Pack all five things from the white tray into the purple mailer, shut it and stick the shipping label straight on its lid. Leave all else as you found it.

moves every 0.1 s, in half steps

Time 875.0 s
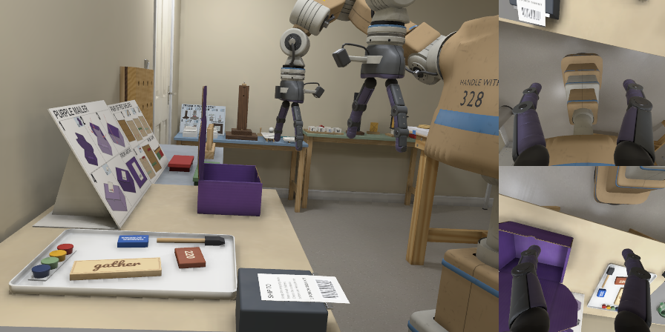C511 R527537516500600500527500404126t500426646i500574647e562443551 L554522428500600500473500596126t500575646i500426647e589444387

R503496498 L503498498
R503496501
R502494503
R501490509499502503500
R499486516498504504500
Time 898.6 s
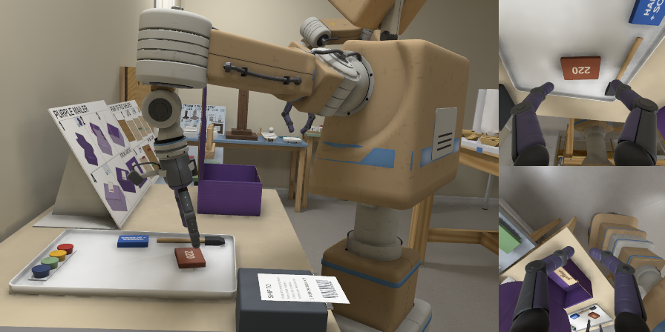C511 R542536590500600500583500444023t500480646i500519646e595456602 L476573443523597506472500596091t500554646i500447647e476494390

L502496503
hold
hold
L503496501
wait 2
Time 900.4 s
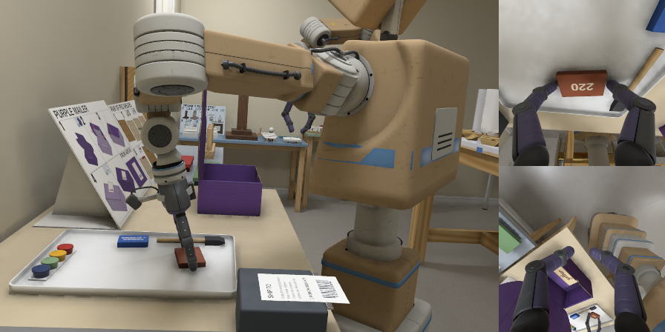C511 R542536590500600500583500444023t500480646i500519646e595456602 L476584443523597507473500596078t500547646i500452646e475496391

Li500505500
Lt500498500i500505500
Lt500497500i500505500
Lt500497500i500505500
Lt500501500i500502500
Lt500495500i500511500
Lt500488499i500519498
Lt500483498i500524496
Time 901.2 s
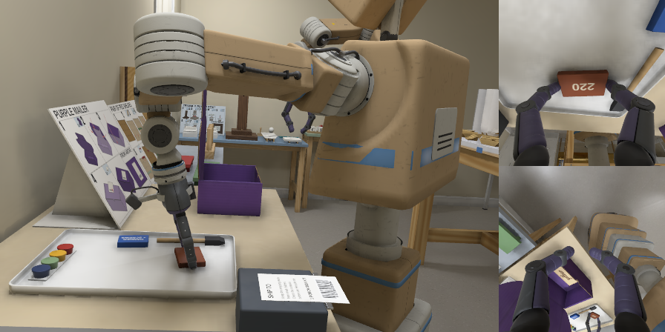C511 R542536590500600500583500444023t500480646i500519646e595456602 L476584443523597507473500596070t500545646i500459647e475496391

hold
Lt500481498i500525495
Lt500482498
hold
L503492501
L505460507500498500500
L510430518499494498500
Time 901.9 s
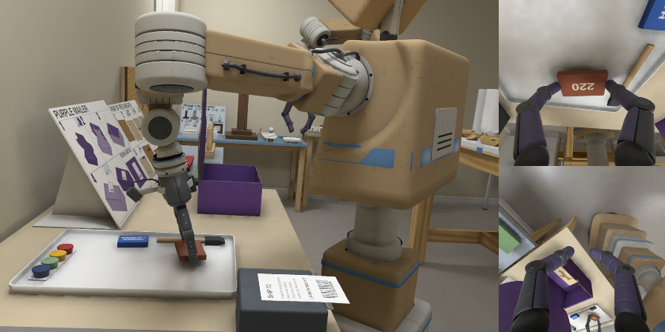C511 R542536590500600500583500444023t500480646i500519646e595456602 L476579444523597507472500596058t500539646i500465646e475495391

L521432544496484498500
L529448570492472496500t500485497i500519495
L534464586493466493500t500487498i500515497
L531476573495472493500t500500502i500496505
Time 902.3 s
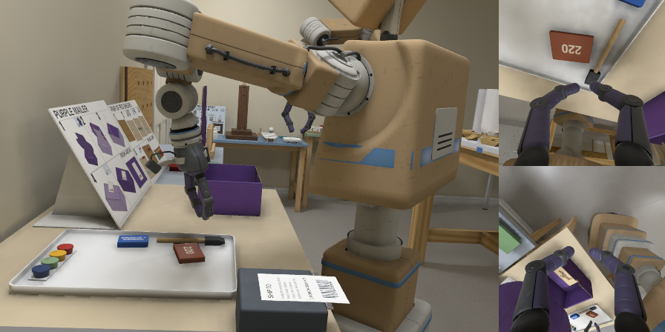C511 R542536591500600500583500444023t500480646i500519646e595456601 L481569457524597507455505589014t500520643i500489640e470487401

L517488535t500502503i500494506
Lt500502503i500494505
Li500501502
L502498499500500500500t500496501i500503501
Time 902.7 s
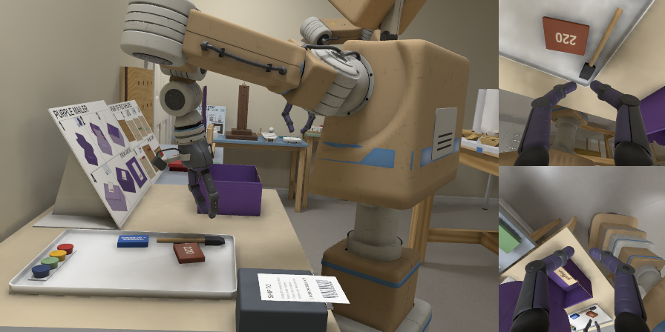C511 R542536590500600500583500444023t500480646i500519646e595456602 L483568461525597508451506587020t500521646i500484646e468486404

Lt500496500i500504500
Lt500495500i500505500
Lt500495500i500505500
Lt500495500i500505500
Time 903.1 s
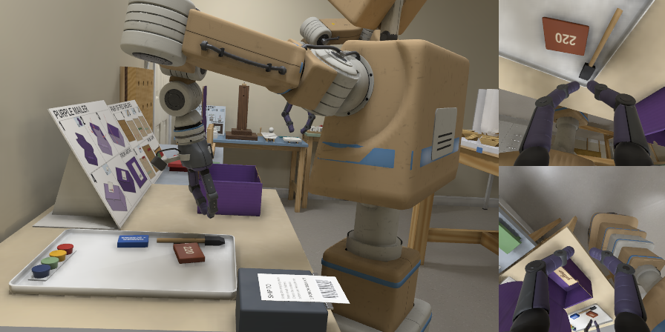C511 R542536590500600500583500444023t500480646i500519646e595456602 L483568461525597507451506587009t500515646i500490647e468486405

Lt500495500i500505500
L503496501t500495500i500505500
Lt500503500i500493500
L497500492501504502500t500516500i500479500
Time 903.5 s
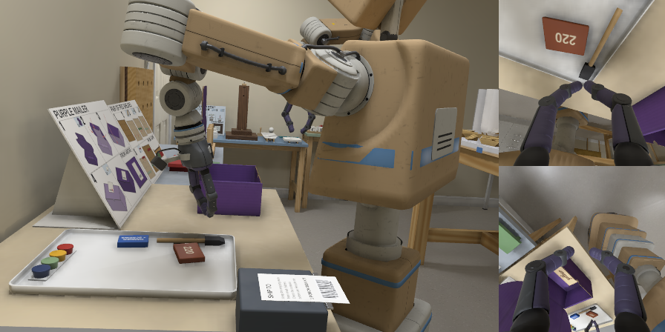C511 R542536590500600500583500444023t500480646i500519646e595456602 L483568461525597507451506587001t500511646i500493647e468486405

L491502484501506502500t500527500i500468500
L489504481501506502500t500534500i500461500
L489504481501508502500t500527500
L490504482501508502500
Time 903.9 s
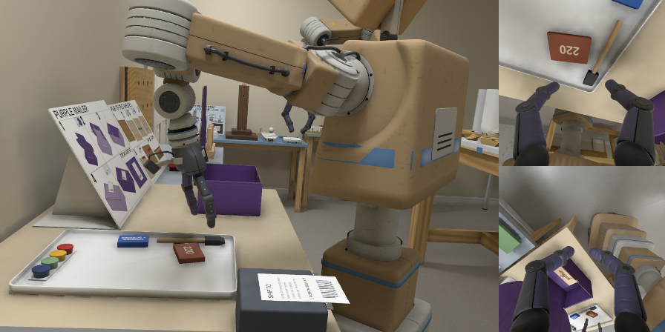C511 R542536590500600500583500444023t500480646i500519646e595456602 L480570457525597507456505590079t500549646i500453647e469487401

L490502482501508502500
L489502481502508503500
L489504481502506503500
L489504481501506502500
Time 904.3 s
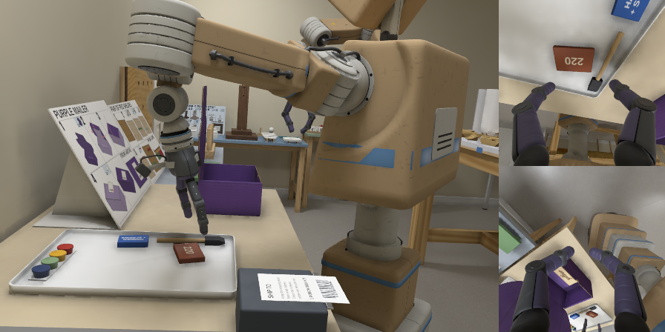C511 R542536590500600500583500444023t500480646i500519646e595456602 L477571454524597508460503592086t500552646i500449647e471490398

L490502482501508502500
L490502482501508502500
L490504482501508502500
L490504482501508502500
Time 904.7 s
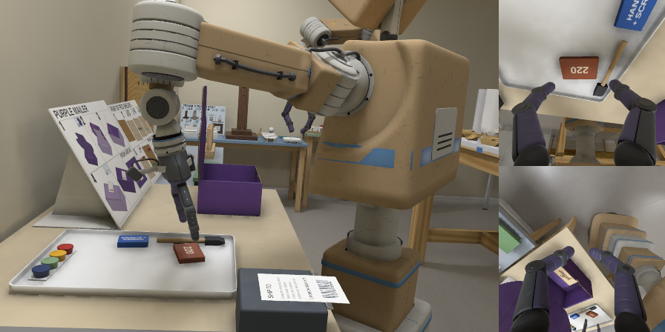C511 R542536590500600500583500444023t500480646i500519646e595456602 L474572449524597507467501594087t500552646i500449647e473491395

L489502484501506502500
L495500489501504502500
hold
hold
hold
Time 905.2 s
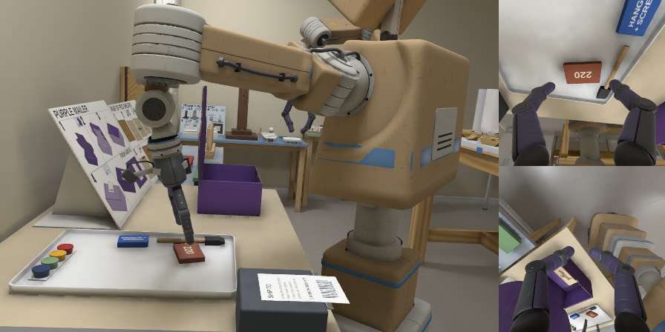C511 R542536590500600500583500444023t500480646i500519646e595456602 L473573447523597507469500595087t500552646i500449647e474492393

L501524497500502500500
L498550494500504500500
L499550496
L502536499
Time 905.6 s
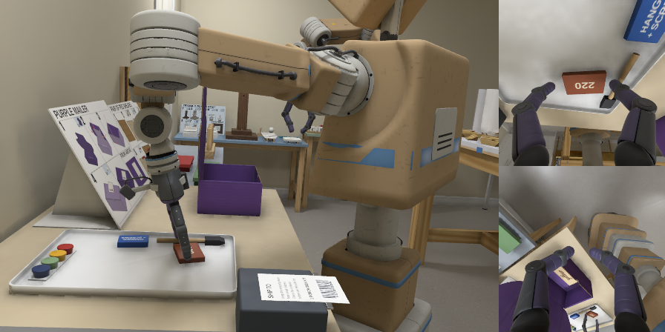C511 R542536590500600500583500444023t500480646i500519646e595456602 L472581446524597507471500596087t500552646i500449647e472495395

L503518501
L503504501
hold
Lt500494500i500505500
hold
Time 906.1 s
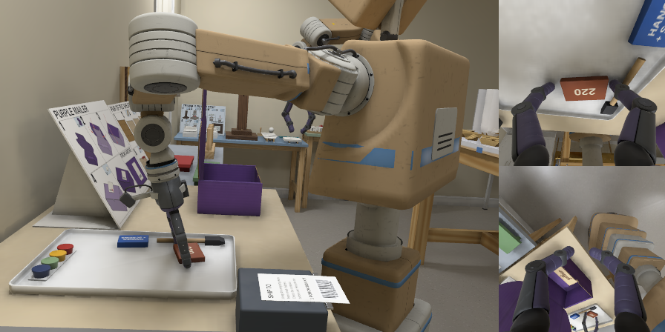C511 R542536590500600500583500444023t500480646i500519646e595456602 L472584446524597507471501596086t500551646i500448646e472495395

hold
Li500506500
hold
Li500506501
Lt500503500i500506501
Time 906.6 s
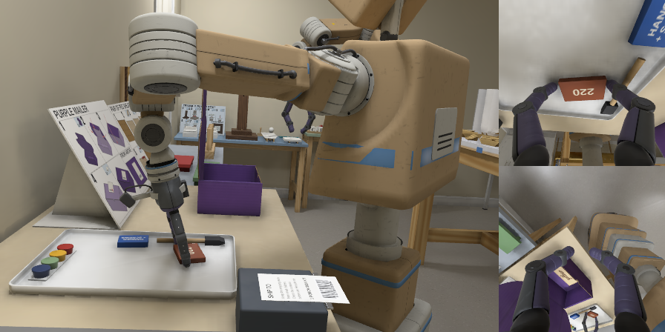C511 R542536590500600500583500444023t500480646i500519646e595456602 L472584446523597507471500596078t500547646i500453646e472495395

hold
Li500505500
L503498501
Li500505500
Li500505500
hold
Li500505501
Li500505501
hold
Li500505500
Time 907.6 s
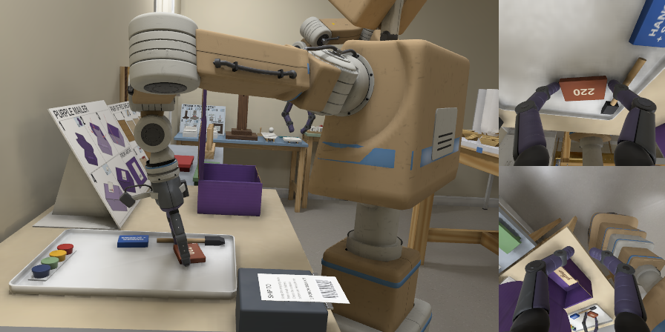C511 R542536590500600500583500444023t500480646i500519646e595456601 L472584446524597506471501596077t500550646i500457647e472495395

Lt500496500i500504500
Lt500489500i500514499
Lt500483499i500522497
Lt500483498i500525495
Lt500483498i500526495
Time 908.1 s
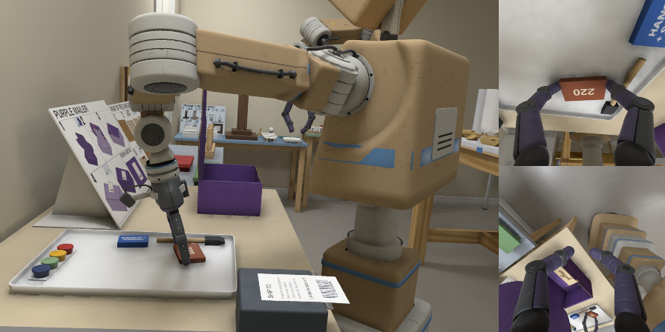C511 R542536590500600500583500444023t500480646i500519646e595456601 L472584446524597507471501596070t500546646i500459646e472495395

Lt500483498i500526495
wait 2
L506460508501498502500
L511424519500494500500e502470506
L524428546496482498500
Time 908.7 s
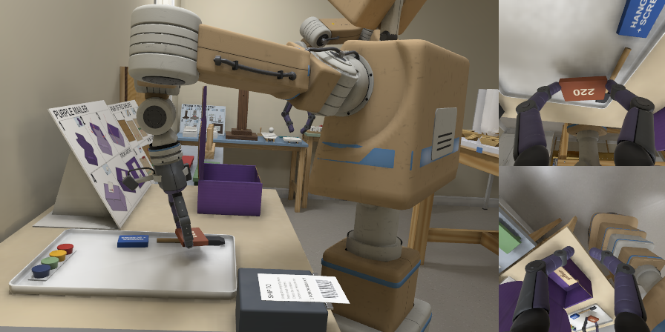C511 R542536590500600500583500444023t500480646i500519646e595456602 L474574449523597507467501594069t500545646i500459646e473493395

L536448574494470495500
L544462589493466493500
L545470590493464493500
L546472592494462495500e474466583
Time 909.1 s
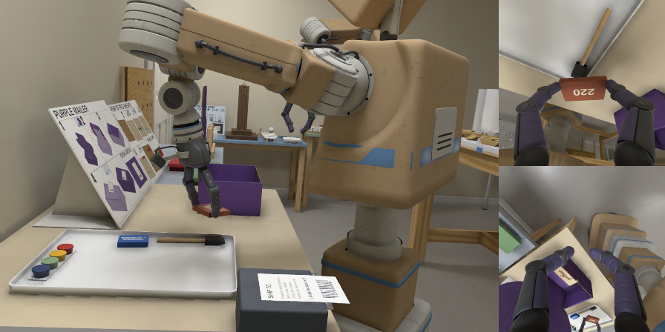C511 R542536591500600500583500444023t500480646i500519646e595456601 L482567468525597508444508582069t500545646i500459646e466485409

L545472590494464495500e480466584
L545472593494464495500e485472591
L545474593494462495500e490478592
L543474592494462495500e496482590
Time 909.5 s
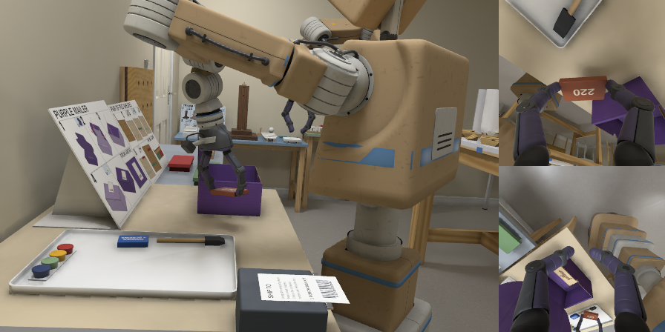C511 R542536591500600500583500444023t500480646i500519646e595455601 L492562489525596509423514563069t500545646i500459646e463478429

L541474591494464495500e502484588
L534476596498464497500e508488586
L525480600500462500500e514490585
L514484605501462504500
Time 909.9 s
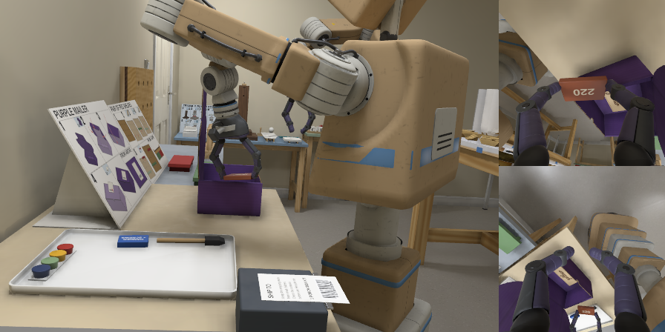C511 R542536591500600500583500444023t500480646i500519646e595456601 L498558508524596512411517541069t500545646i500459646e465475449

L502488605503466508500
L493492607505466511500
L484496608506466513500
L479496604507468514500
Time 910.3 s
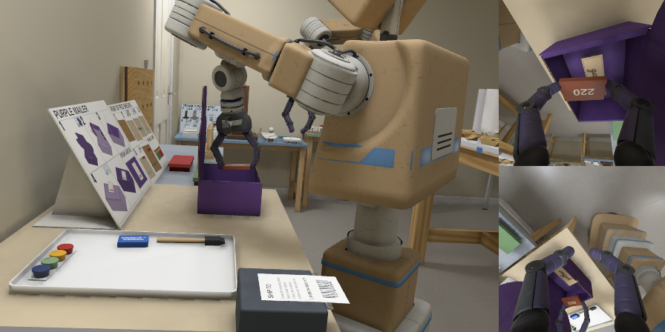C511 R542536591500600500583500444023t500480646i500519646e595456601 L496557535512597519401509514069t500545646i500459646e472474468

L478502602507470514500
L481524588507474514500
L484548569505480511500
L489572541503488508500
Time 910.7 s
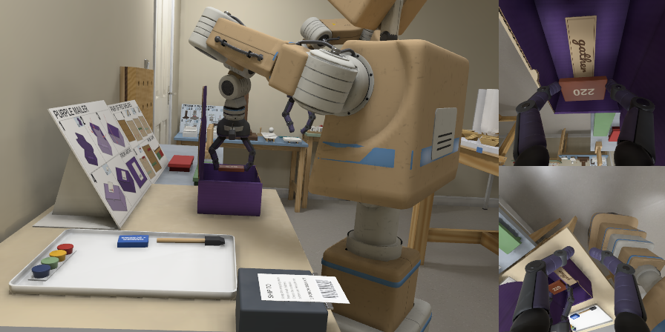C511 R542536591500600500583500444023t500480646i500519646e595456601 L492565554501597523400501497069t500545646i500459646e482479485

L493588515e506556527
L496580501e500548514
L498558497t500487499i500520497
L498530497t500496500i500507500
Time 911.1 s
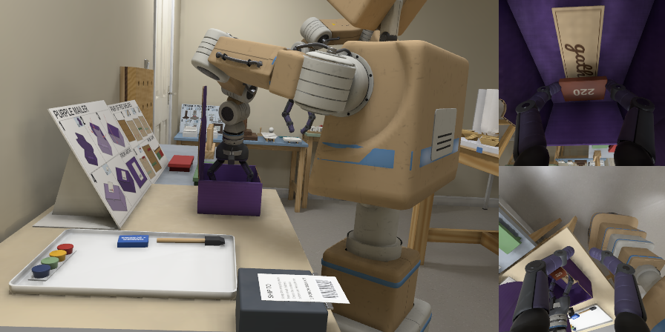C511 R542537591500600500583500444023t500480646i500519646e595456601 L492580555499597523400500496069t500545646i500459646e483489489

L498508497t500501500i500499500
Lt500503500i500497500
Lt500505500i500495500
Lt500507500i500491500
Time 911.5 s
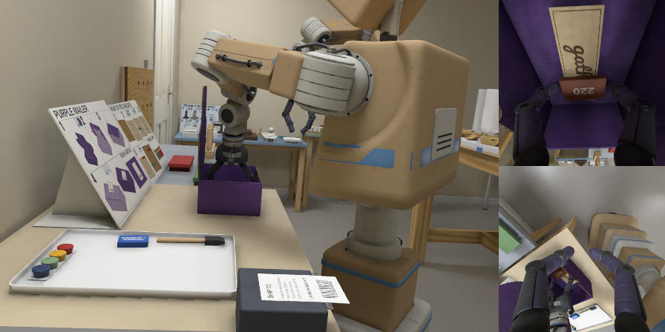C511 R542536591500600500583500444023t500480646i500519646e596456601 L492581555499597524400500496077t500549646i500456647e483490489

Lt500504500i500493500
Lt500500499
Lt500498500i500499500
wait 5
L501498494
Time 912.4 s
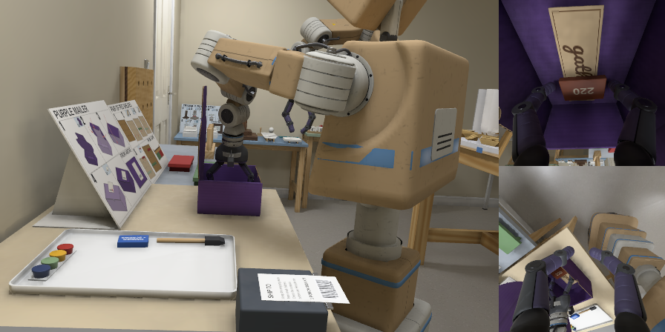C511 R542536591500600500583500444023t500480646i500519646e595456601 L492581555499597524400500496084t500551646i500450647e483490489

L500498493
hold
hold
L501454494496500501500
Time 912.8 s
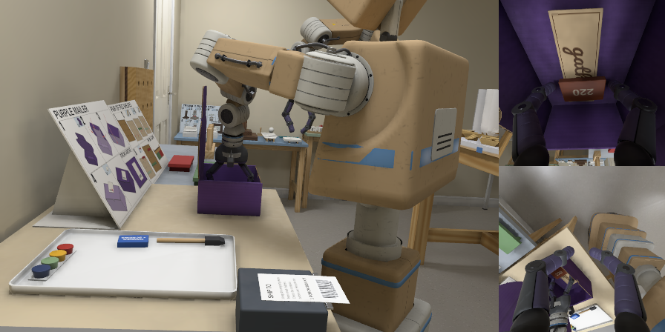C511 R542537591500600500583500444023t500480646i500519646e595456601 L491580554499597523400500496084t500551646i500450647e483490489

L502414489490500500500t500496500i500504500
L505404475484500499500i500507500
L511412459482498498500i500504500
L516442431483498500500t500496500i500508500
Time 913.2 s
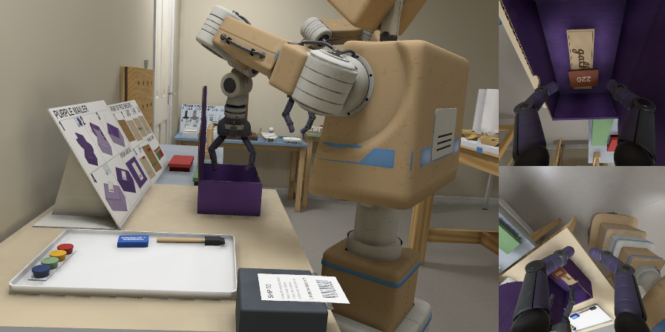C511 R542537591500600500583500444023t500480646i500519646e595456601 L493561548499599513400500495076t500547646i500455647e485477487

L519474404487498499500t500499500i500499500
L520490394489498498500t500498500i500506500e462480448
L520492392489498498500t500501500i500497500e467480448
L519496393489498498500e475474447
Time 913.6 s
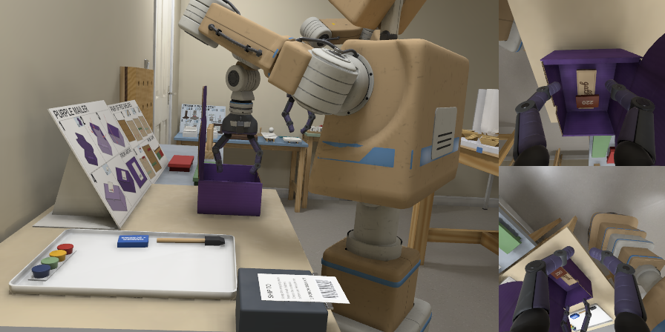C511 R542536591500600500583500444023t500480646i500519646e595455602 L497559525499600506400500494072t500546646i500457647e478472476

L511500393492496498500e474480440
L492502394492496498500e468494435
L475506396492496498500e465502427
L454512405494496499500e465508420
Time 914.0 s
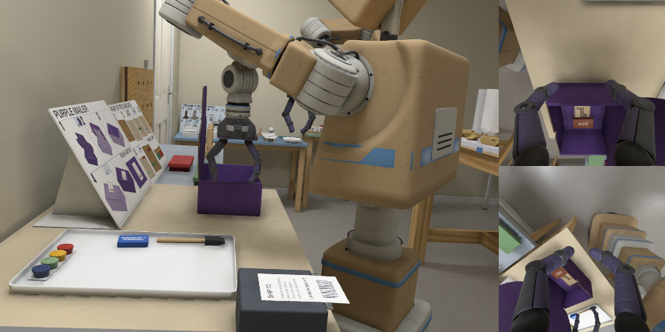C511 R542536591500600499583500444023t500480646i500519646e595456602 L495560505499600502400499491075t500546646i500455647e471469461

L441514414496496498500e468514415
L430516419497496499500
L426516424498496501500
L426516424498496501500
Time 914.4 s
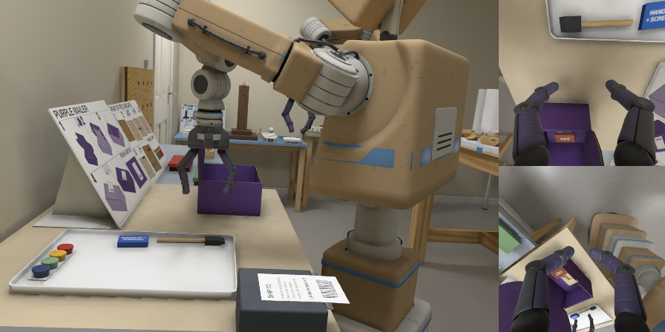C511 R542536591500600500583500444023t500480646i500519646e595456602 L478564486500600501401500488075t500546646i500455647e465473441

L426518427498496501500
L427516429498496501500
L426516427498494501500e503520430
L427516429e507518439
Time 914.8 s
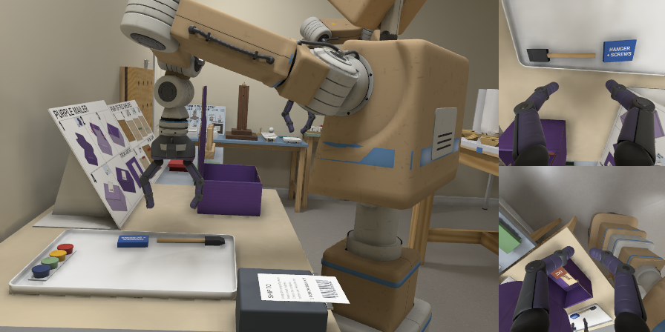C511 R542536591500600500583500444023t500480646i500519646e595456602 L463568472501600500401501485075t500546646i500455647e464479422

L427516429499496503500e508524444
L428516430499496503500e509520453
L432514433499496503500
L458506461
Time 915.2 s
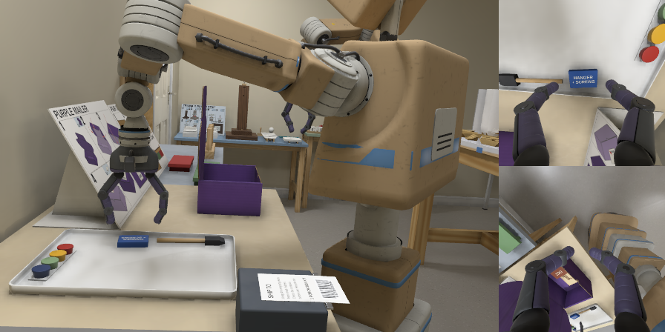C511 R542536590500600500583500444023t500480646i500519646e595456602 L447573457501600501402501482075t500546646i500455647e466484410

hold
hold
L504496502
L503500501
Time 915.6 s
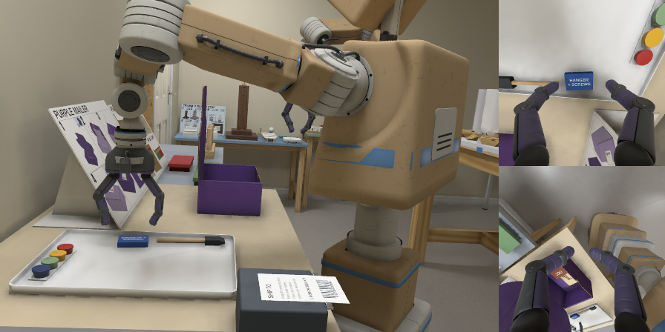C511 R542536591500600500583500444023t500480646i500519646e595456602 L445573455500600500402500482075t500546646i500455647e466484410

L501524502
L499548503
L501548502
L503536501
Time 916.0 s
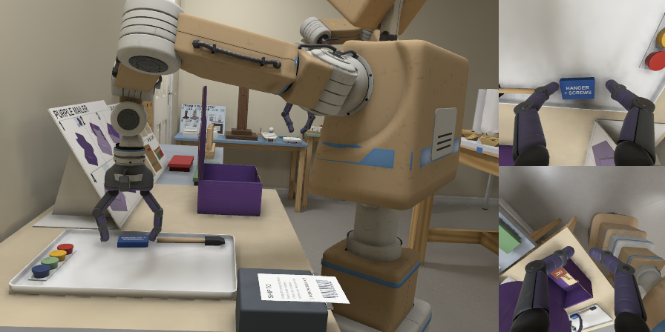C511 R542536590500600500583500444023t500480646i500519646e595456601 L444582456500600500402500482075t500546646i500455647e465488412

L504518499
hold
hold
Lt500495500i500505500
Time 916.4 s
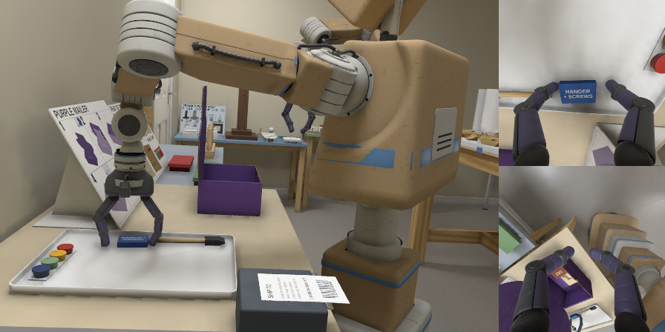C511 R542536590500600500583500444023t500480646i500519646e595456601 L445584455500600500402500482075t500546646i500455647e464489412

hold
hold
Lt500495500i500505500
Lt500495500i500505500
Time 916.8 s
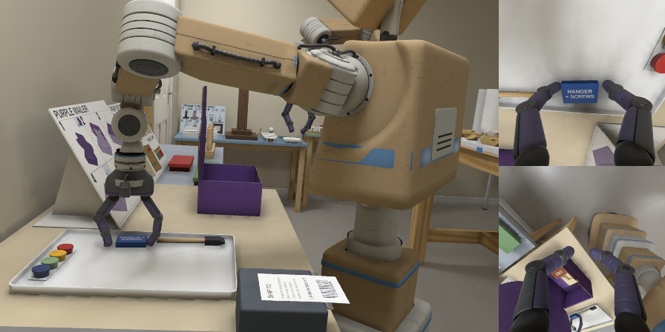C511 R542536590500600500583500444023t500480646i500519646e595456601 L445584455500600500402500482064t500540646i500459647e464489412

Li500505500
Lt500495500i500505500
Lt500495500i500505500
Lt500499500i500501500
Lt500494499i500510499
Lt500489497i500519496
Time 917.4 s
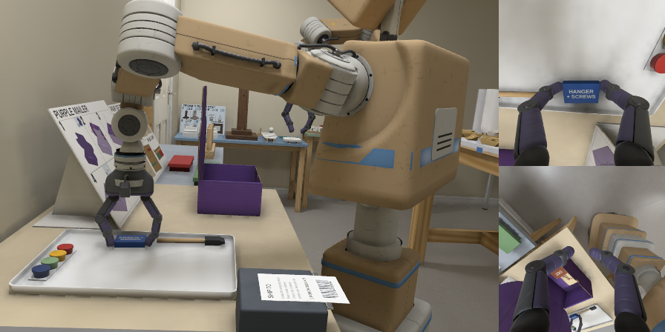C511 R542536590500600500583500444023t500480646i500519646e595456601 L445584455500600500402500482056t500536646i500463647e464489412

Lt500484496i500525494
hold
Lt500483496i500525494
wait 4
L504496502
hold
L504496502
